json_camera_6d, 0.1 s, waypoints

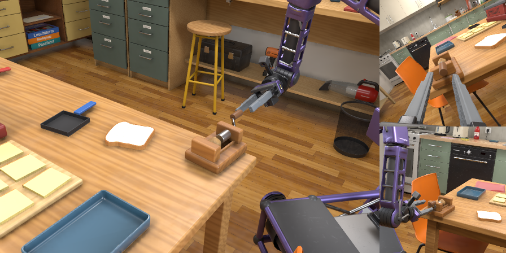R 153 -47 954, -62 47 -63, -66 13 74, 36. Camera 1258, 5 -86 -51
{"arm": {"position": [0.153, -0.047, 0.954], "rotation": [-0.435, -0.871, -0.230, -0.657, 0.132, 0.742], "gripper": 0.036}}

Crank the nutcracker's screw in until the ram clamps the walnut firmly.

{"arm": {"position": [0.128, -0.032, 0.930], "rotation": [-0.400, -0.907, -0.134, -0.674, 0.192, 0.713], "gripper": 0.036}}
